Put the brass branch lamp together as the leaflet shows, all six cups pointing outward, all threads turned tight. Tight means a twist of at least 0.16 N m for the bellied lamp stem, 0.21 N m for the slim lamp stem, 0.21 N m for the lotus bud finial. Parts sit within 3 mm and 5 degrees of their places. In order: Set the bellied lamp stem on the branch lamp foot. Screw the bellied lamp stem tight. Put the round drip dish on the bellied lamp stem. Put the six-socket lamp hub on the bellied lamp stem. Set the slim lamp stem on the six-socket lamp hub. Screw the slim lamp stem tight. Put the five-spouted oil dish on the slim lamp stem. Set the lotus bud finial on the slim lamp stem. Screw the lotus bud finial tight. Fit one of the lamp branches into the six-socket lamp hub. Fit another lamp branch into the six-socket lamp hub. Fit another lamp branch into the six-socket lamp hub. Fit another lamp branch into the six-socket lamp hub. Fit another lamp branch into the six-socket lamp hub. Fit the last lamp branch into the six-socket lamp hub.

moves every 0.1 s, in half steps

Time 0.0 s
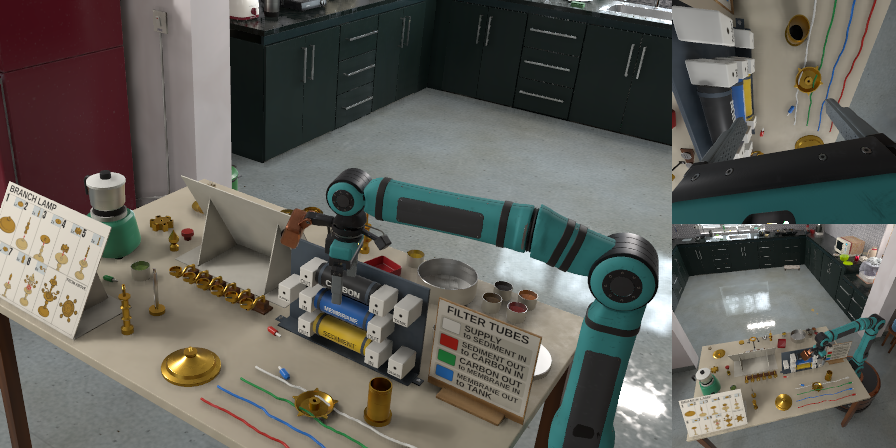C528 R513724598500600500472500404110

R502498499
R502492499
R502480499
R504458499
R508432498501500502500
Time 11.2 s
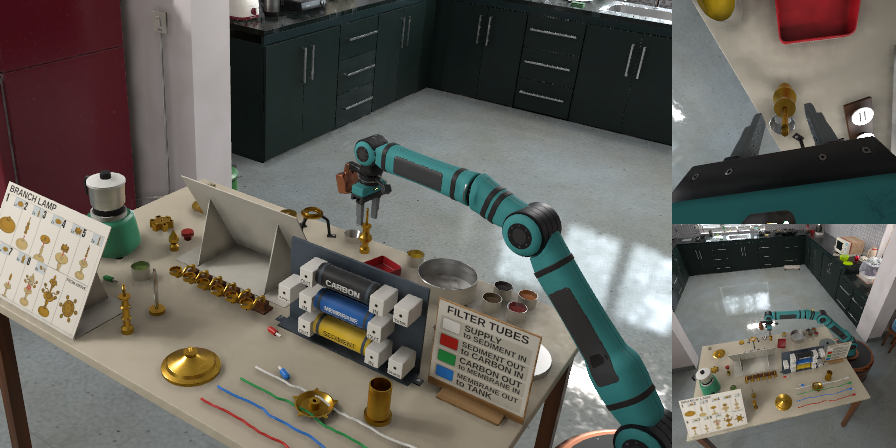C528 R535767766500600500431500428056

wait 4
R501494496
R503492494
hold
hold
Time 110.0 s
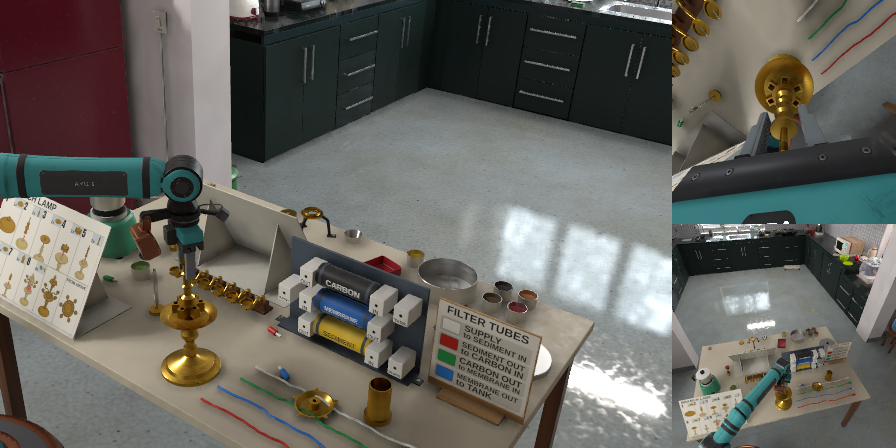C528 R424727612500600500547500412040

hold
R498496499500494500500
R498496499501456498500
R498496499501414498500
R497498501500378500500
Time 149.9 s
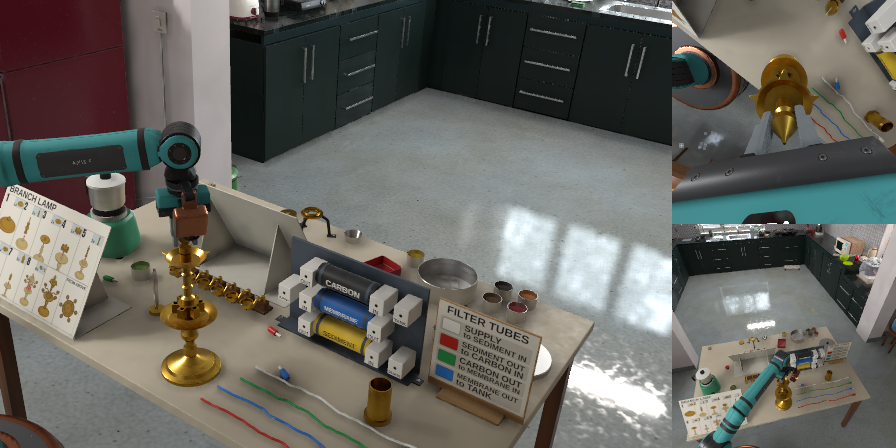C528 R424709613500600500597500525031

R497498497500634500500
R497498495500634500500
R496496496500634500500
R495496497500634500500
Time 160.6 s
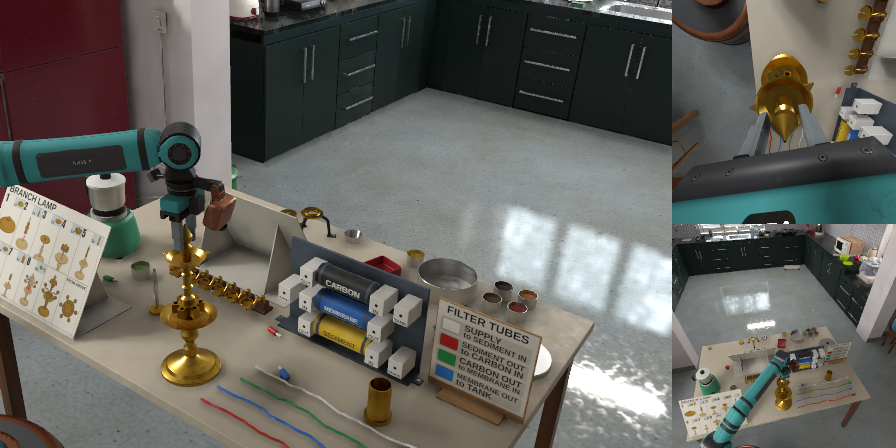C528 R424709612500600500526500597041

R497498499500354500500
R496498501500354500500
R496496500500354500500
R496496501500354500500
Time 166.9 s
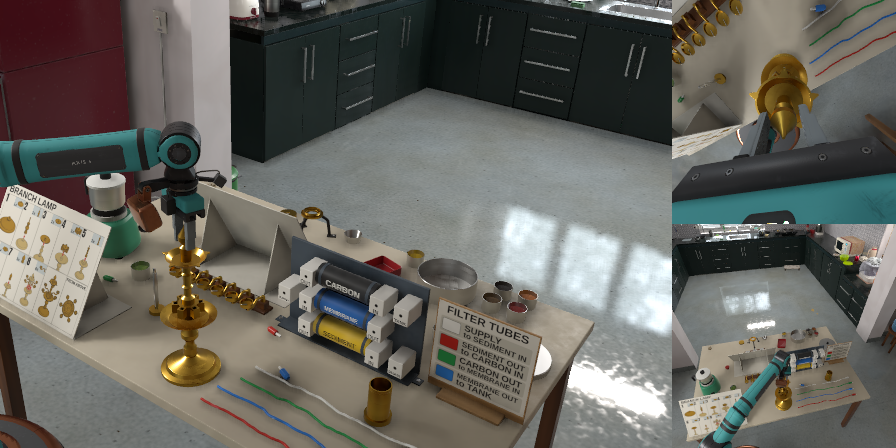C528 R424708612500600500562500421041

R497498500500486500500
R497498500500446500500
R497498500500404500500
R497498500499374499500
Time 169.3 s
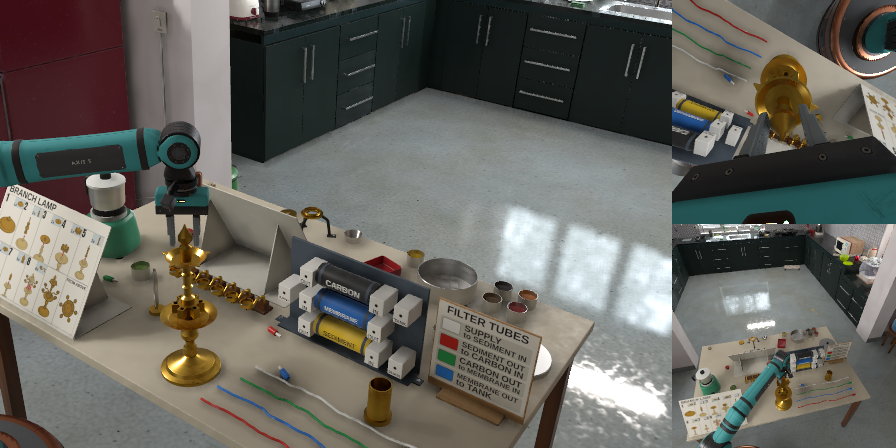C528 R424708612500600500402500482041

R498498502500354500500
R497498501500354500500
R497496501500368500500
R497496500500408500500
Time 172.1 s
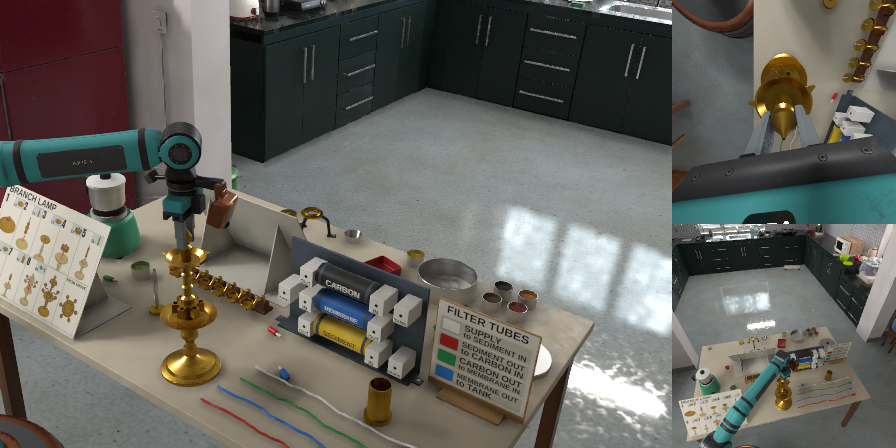C528 R424709612500600500534500594031

R494496500500648500500
R494496501500648500500
R494496499500648500500
R494496500500648500500
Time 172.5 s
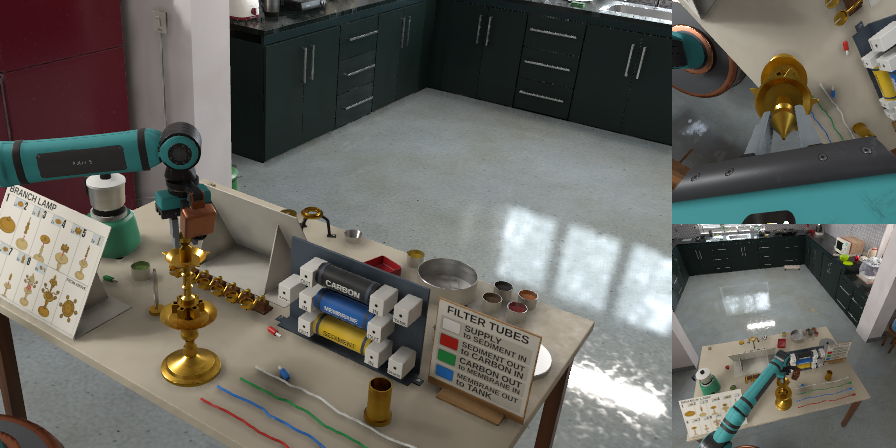C528 R424709612500600500591500540031

R495496502500648500500
R496496501500648500500
R496496502500648500500
R496496500500648500500
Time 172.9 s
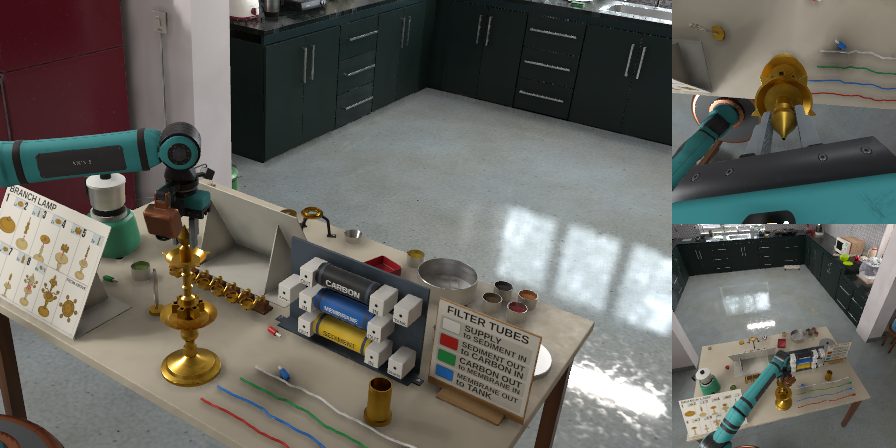C528 R424709612500600500592500461031

R496496501500634500500
R496494500500592500500
hold
R497494500500518500500
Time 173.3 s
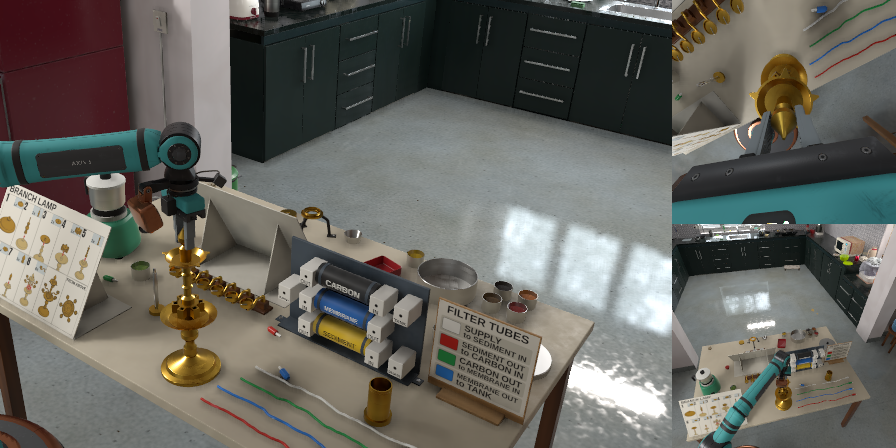C528 R424709612500600500563500422031

hold
hold
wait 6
R497492500500500500510
hold
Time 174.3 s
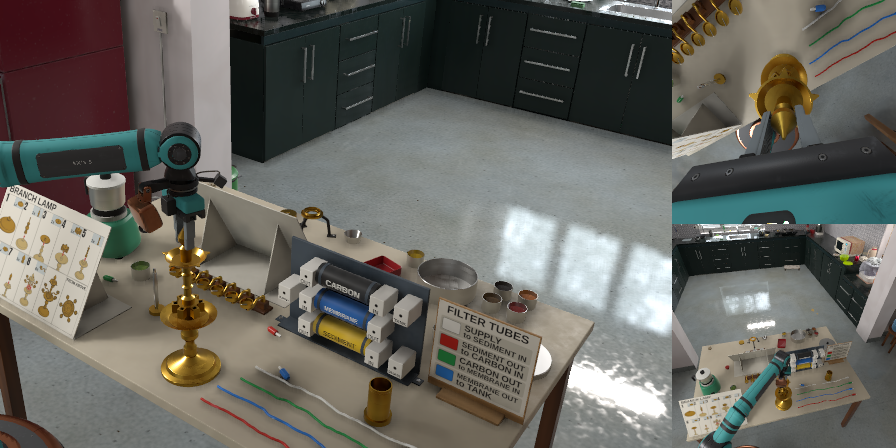C528 R424709612500600500562500421033

hold
R497498500
R497500500500488500500
R496498502500448500500
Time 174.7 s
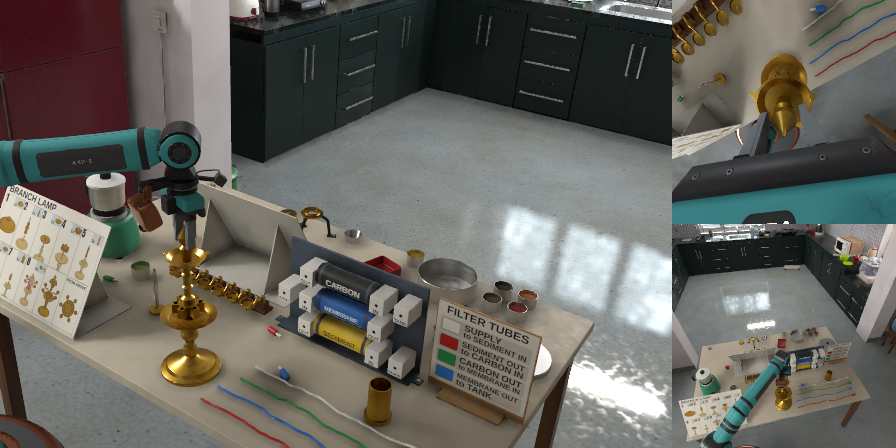C528 R424708612500600500563500422041

R497498500500408500500
R497498500500376500500
R497498500500364500500
R496498500500360500500
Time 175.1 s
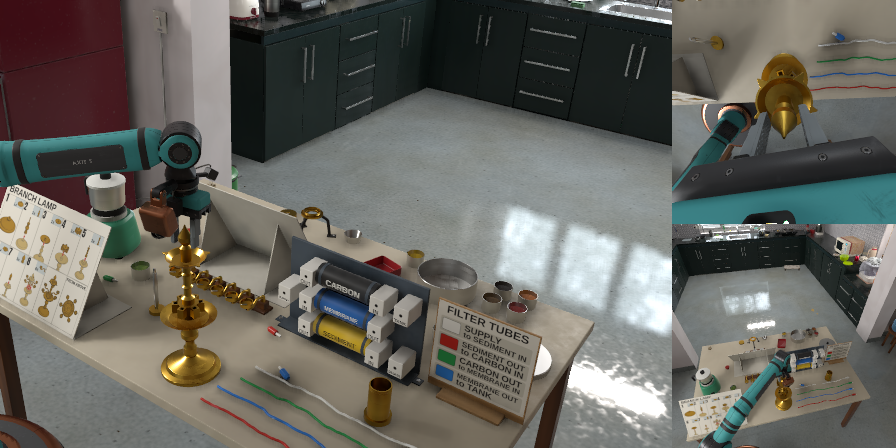C528 R424708612500600500595500468041

R496496501499360498500
R496496501500358498500
R496496500500358498500
R496498499500358500500
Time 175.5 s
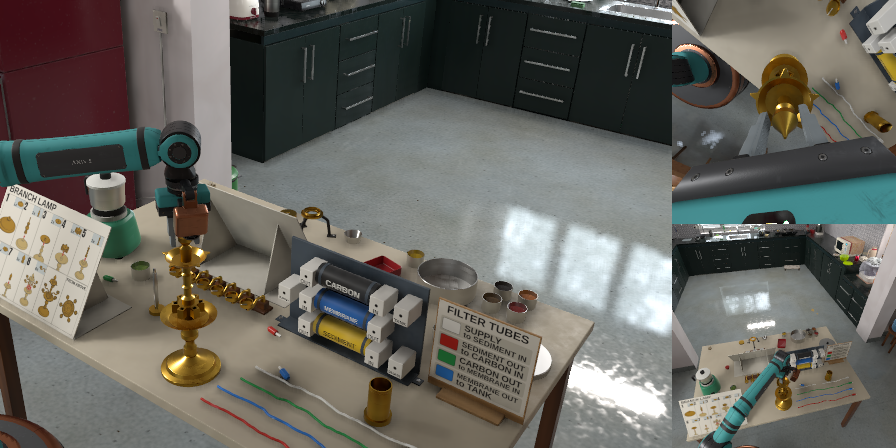C528 R424708612500600500590500544041

R498498499500372500500
R497498500500410500500
hold
hold
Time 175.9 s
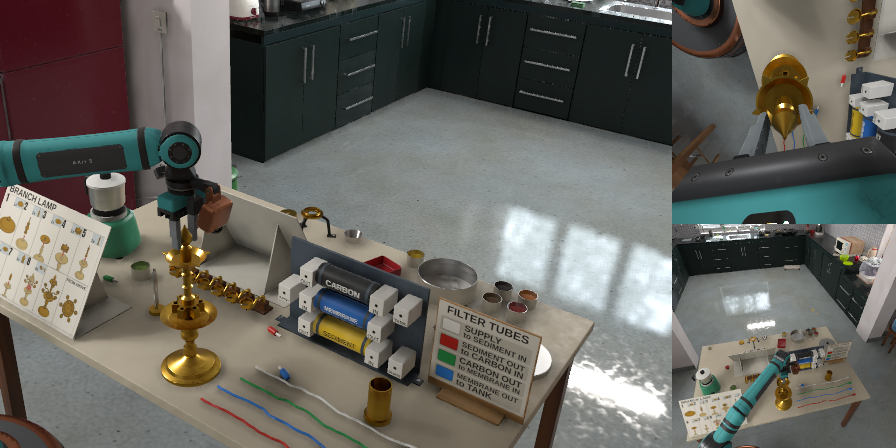C528 R424708612500600500552500586041

R497498499502494499485
hold
R497498499500500500500
hold
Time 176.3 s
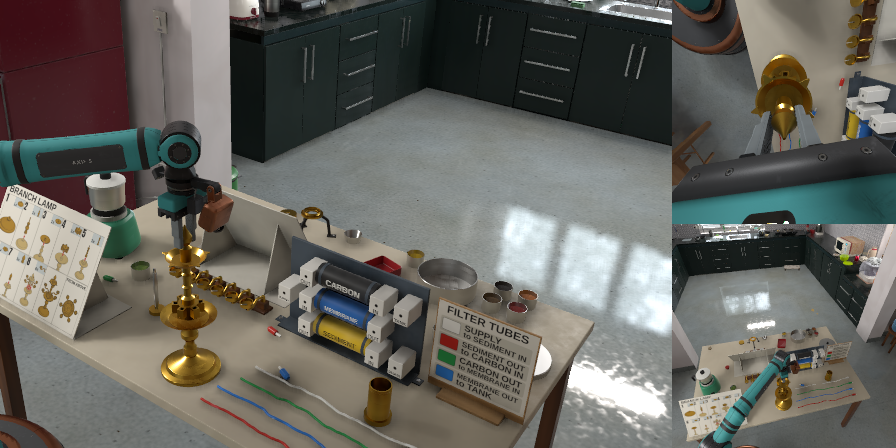C528 R424708612500600500549500587031

R497498499500510500500
R497498499500538500494
R497498499500566500500
R497498499500582500500
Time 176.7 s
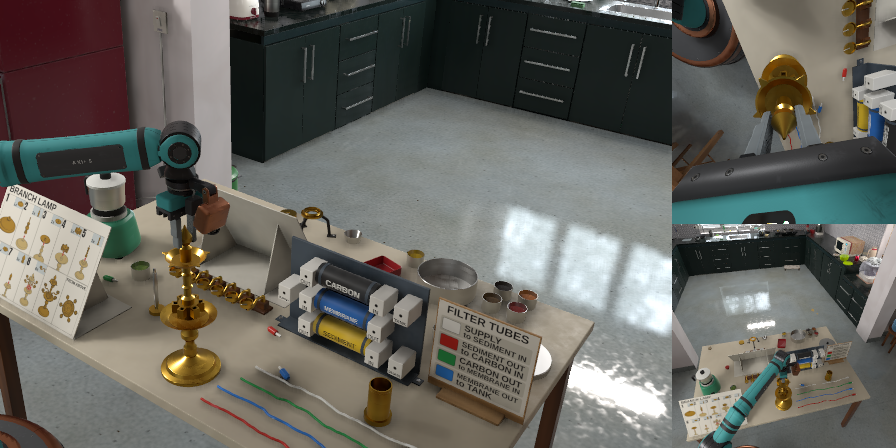C528 R424708612500600500567500575031

R497498500500586500500
R496498499500584500500
R497498498500578500500
R497498498500556500500
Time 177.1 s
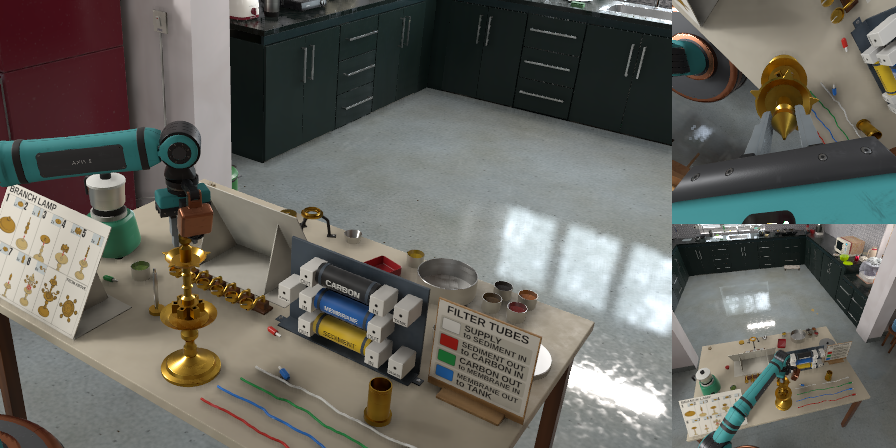C528 R424708613500600501592500540032

hold
hold
hold
hold
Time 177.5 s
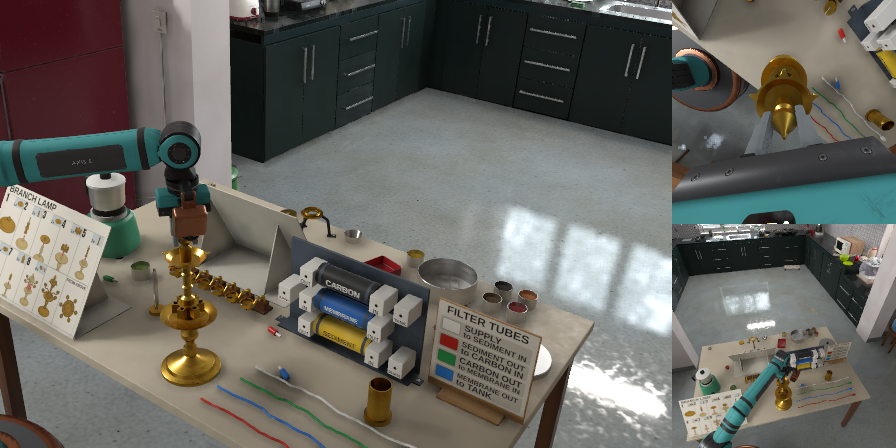C528 R424708612500600501595500532031

R498498499500500500500
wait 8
R498498499500500500519
hold
hold
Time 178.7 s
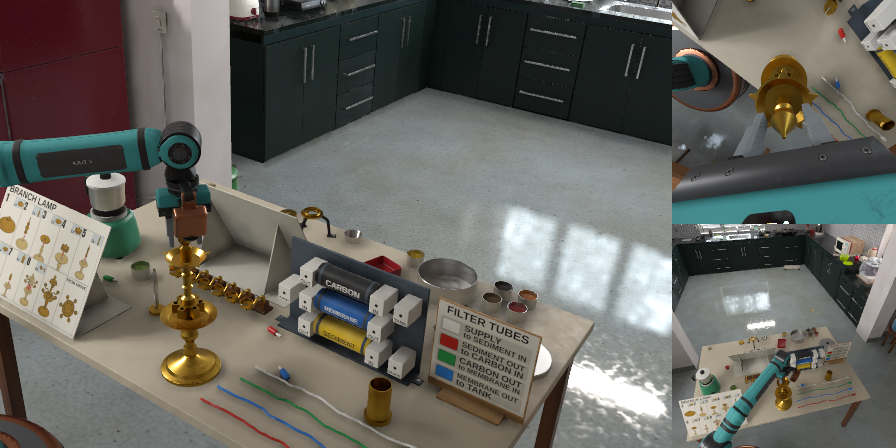C528 R424708612500600501595500532050

hold
R496490501
R494474500498502499500
R494450500
R496426499
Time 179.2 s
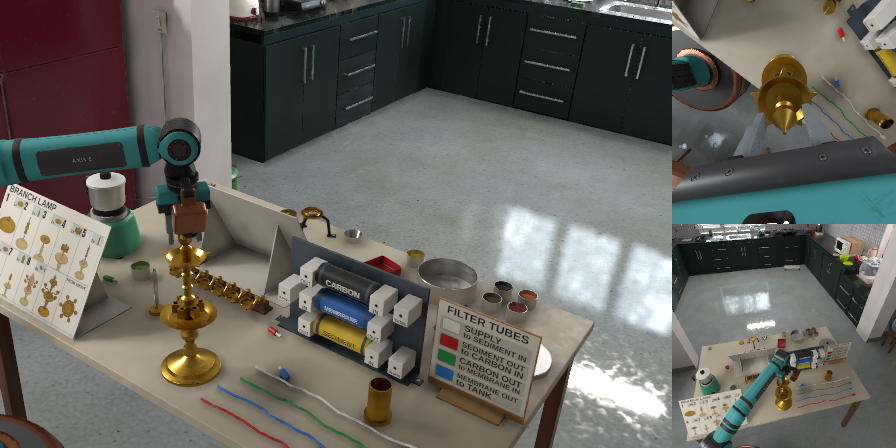C528 R424705612500600500595500531050

R496418501497494501500
R496434501494484504500
R492458504491472508500
R491478507486462510500
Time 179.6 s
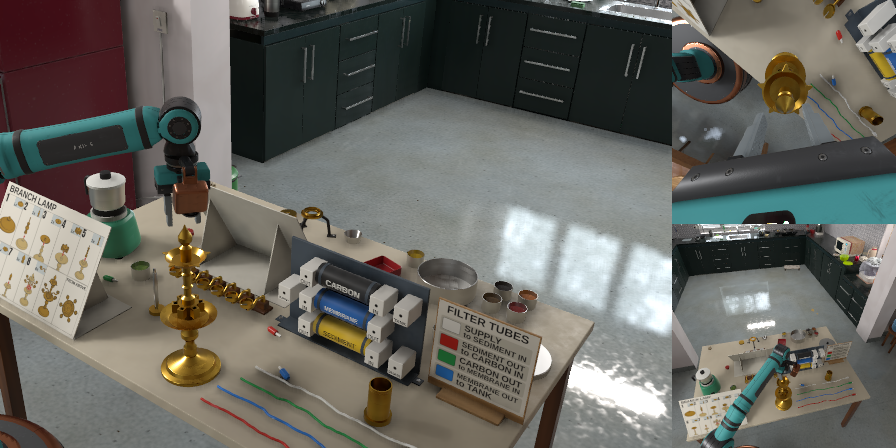C528 R423695612499600498593502538050

R490488513484454513500
R486492520482450514500
R487496525482448513500
R484496528482448512500
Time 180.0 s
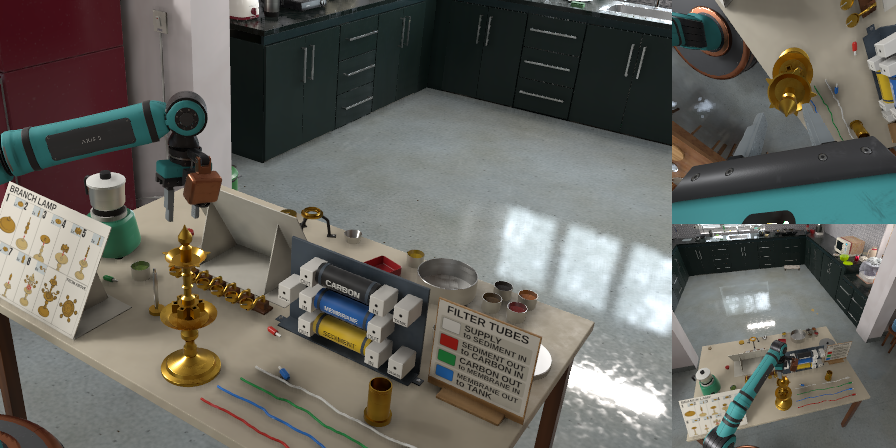C528 R422694615494599487579513560050

R484498531480448513500
R485502535481448513500
R489506537480446514500
R490508538481446514500
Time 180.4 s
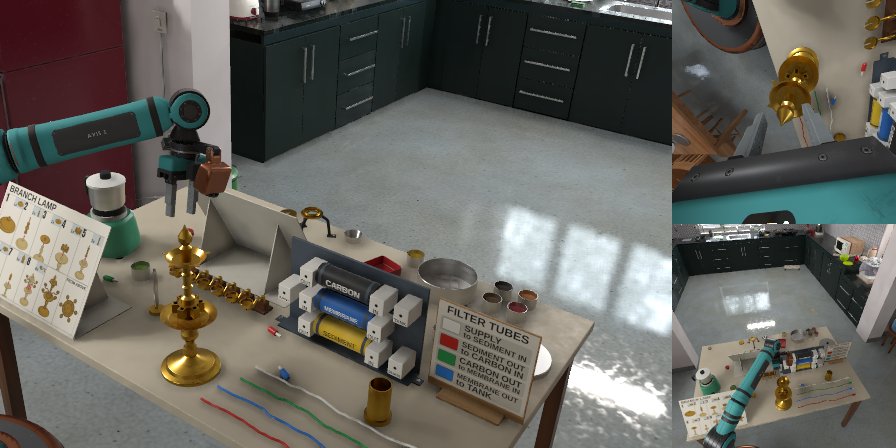C528 R420694620492596475558525578050

R491512539481446514500
R496516538481446514500
R497520538481446515500
R502522534480444515500
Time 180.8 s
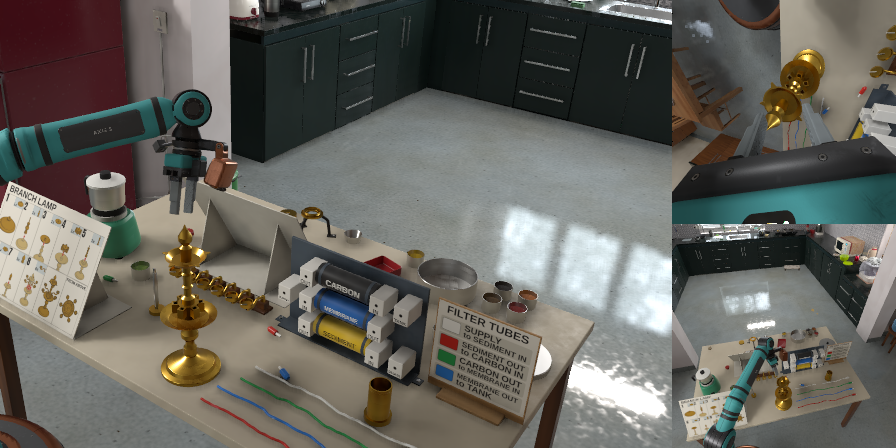C528 R420697626494592462530538588050

R503526533482444515500
R508530531481442515500
R511534529480442515500
R514538527481442515500
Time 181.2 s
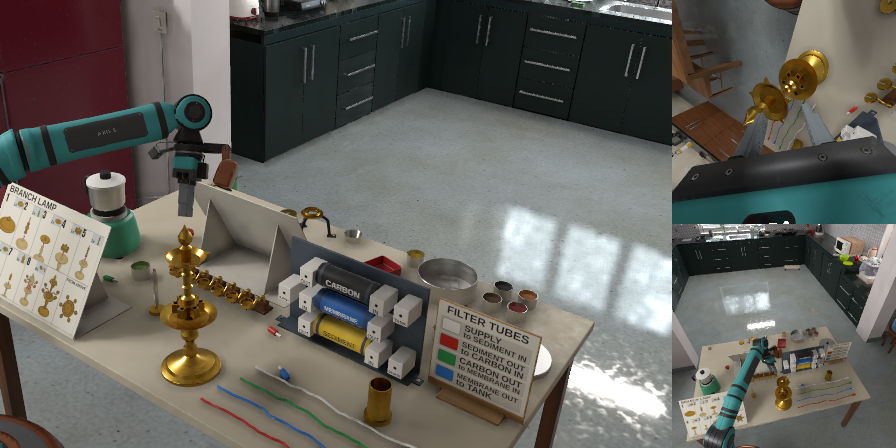C528 R421701631500587451498548587050

R515540524480442514500
R517542524480442514500
R518544522481440514500
R520546523481440515500
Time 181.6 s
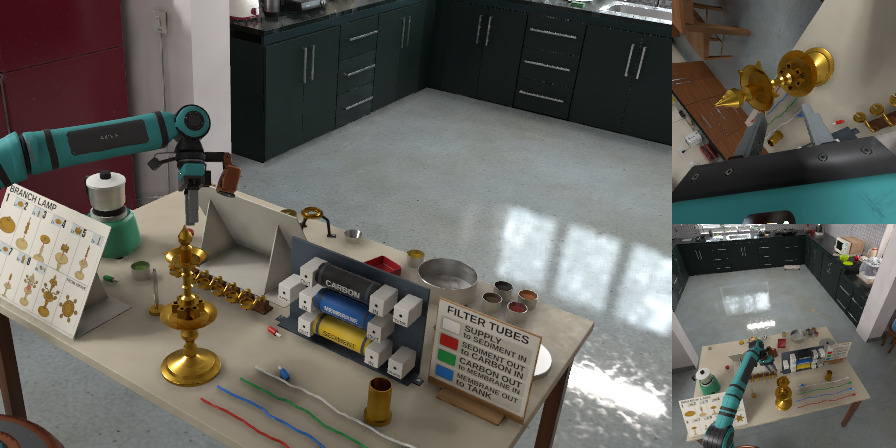C528 R424708635510582444467556576050

R521546522480440515500
R522548522480440514500
R524548522481440513500
R525550520480440514500
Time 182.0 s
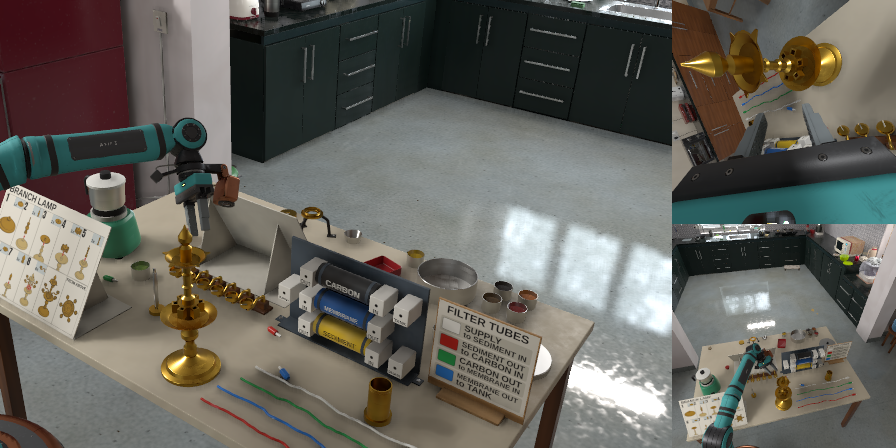C528 R428716639523577440440560554050

R526550523479440513500
R525552521478440514500
R526552522480440514500
R527552521480440513500
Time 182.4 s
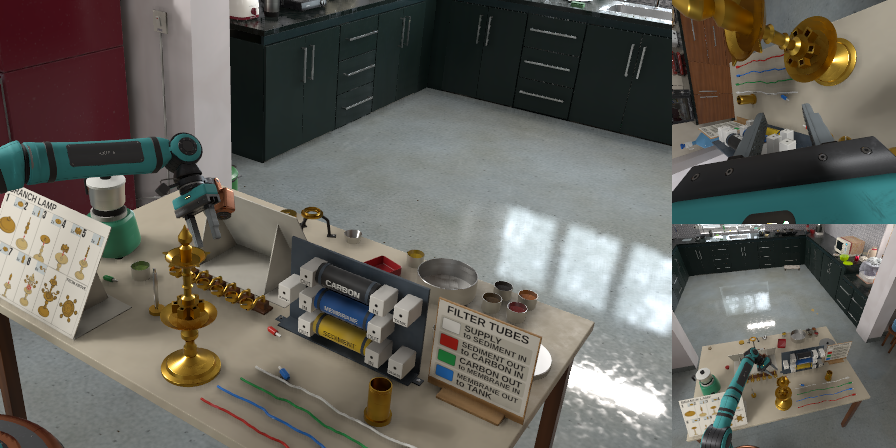C528 R432725642537572441423559524050

R525552522481440512500
R525552522480440514500
R524550522481440514500
R526550522480442514500
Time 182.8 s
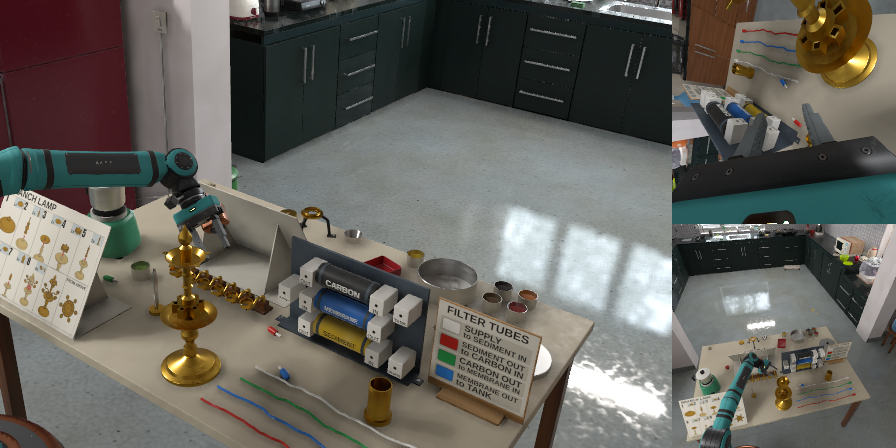C528 R437733646550569447416553491050

R526550523481442512500
R524552523481442512500
R522552524482442511500
R521550522482444512500
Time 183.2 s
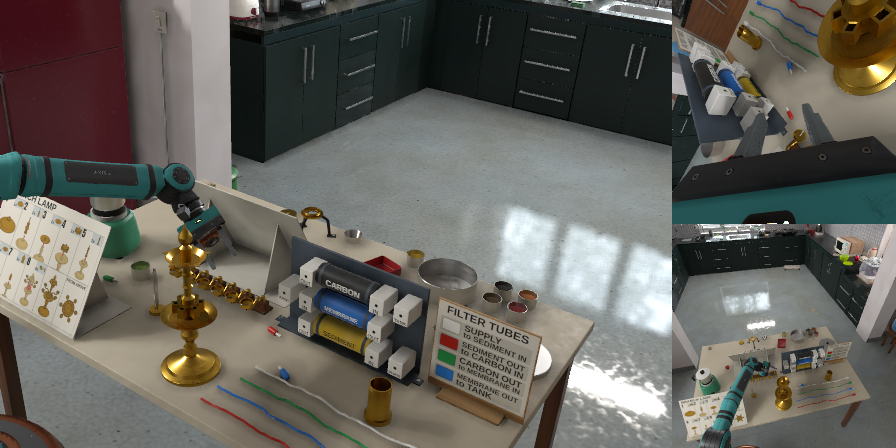C528 R441742650560568457421545459050

R522550523483444511500
R521550523481444512500
R520550523482446511500
R520550523482446511500
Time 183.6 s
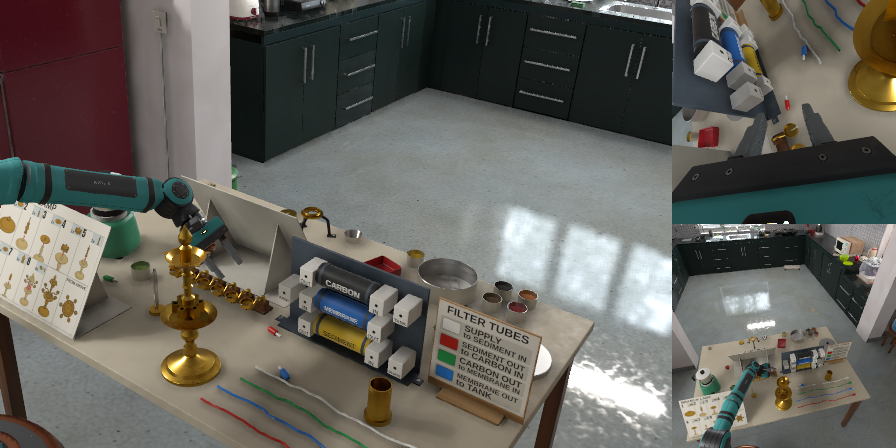C528 R445750653567568470435534432050

R521550522483446511500
R521550522483446511500
R519548523484446512500
R518548522484448512500
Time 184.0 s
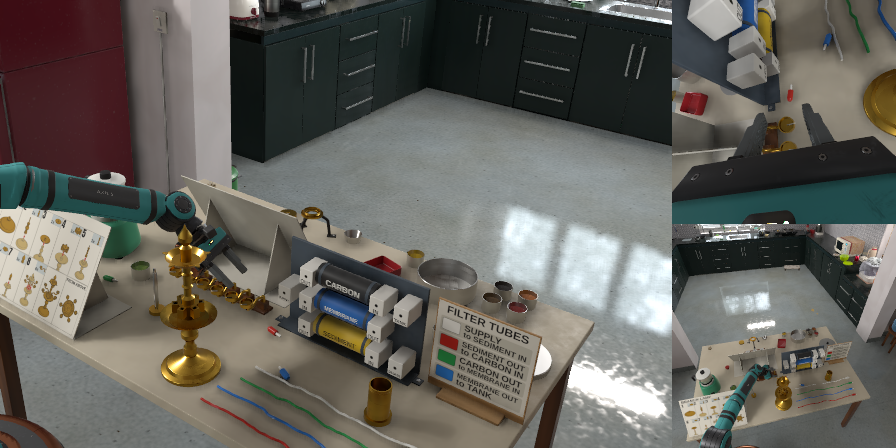C528 R448759657569570483456523413050

R517546521483448511500
R517546521485450511500
R516546522484450510500
R515544519486452510500
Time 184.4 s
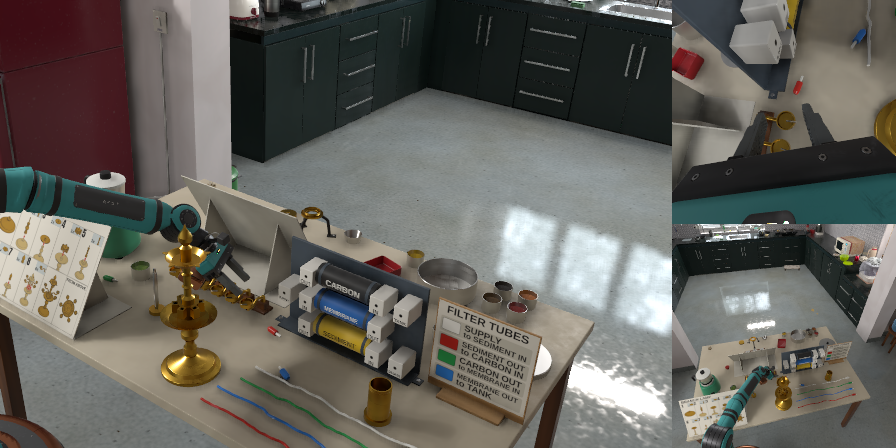C528 R451766661568573496481512403050

R512540518487456509500
R508530513489466507500
R505520510492476504500
hold
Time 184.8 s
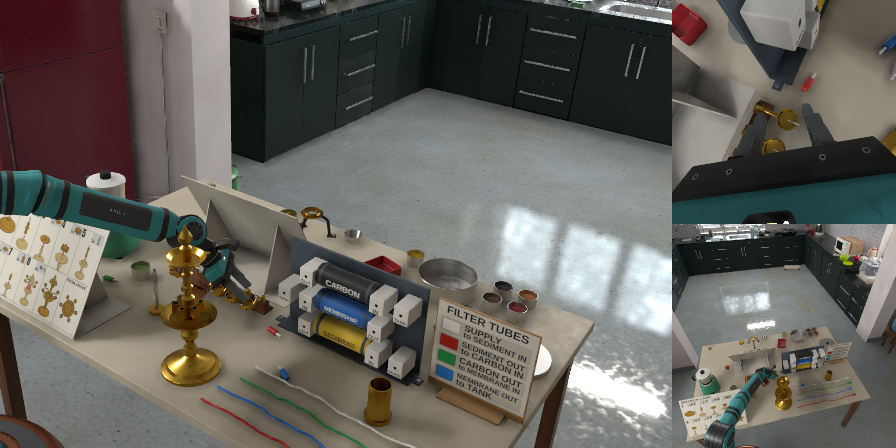C528 R453772663564576505501505400050

R502504502
hold
hold
R498498500
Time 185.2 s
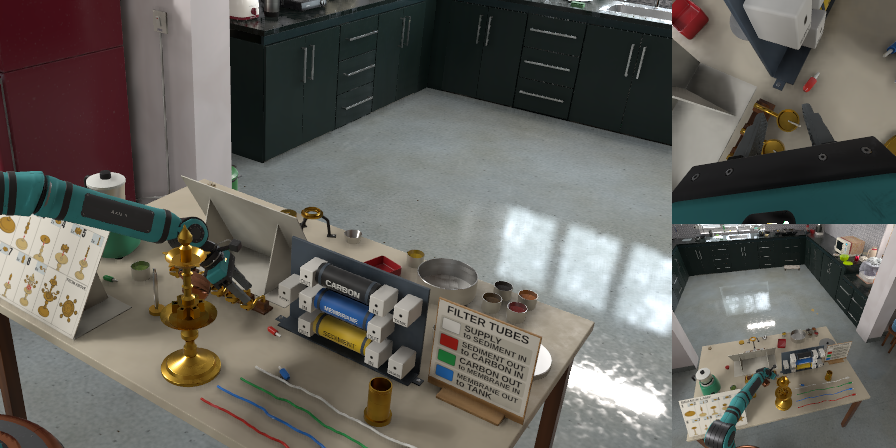C528 R453773664564577506504505400050

hold
hold
R498498500
R498502500
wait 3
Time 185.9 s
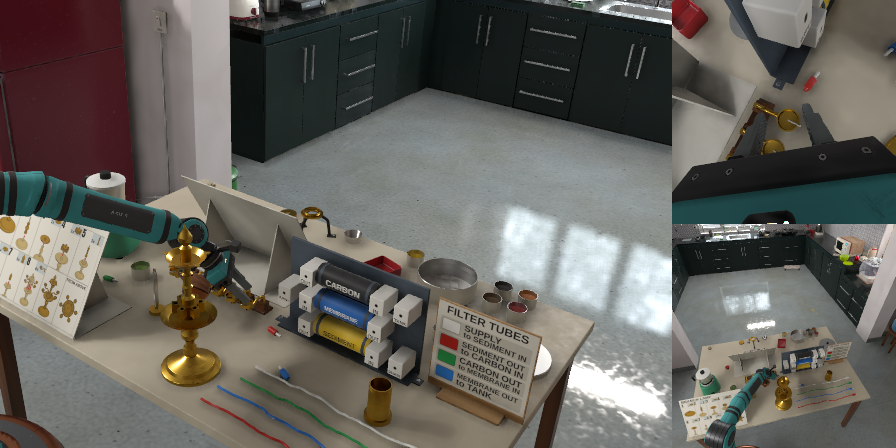C528 R453774664564577506504505400050

hold
R498506498
R498516498
R500526498
R500532498
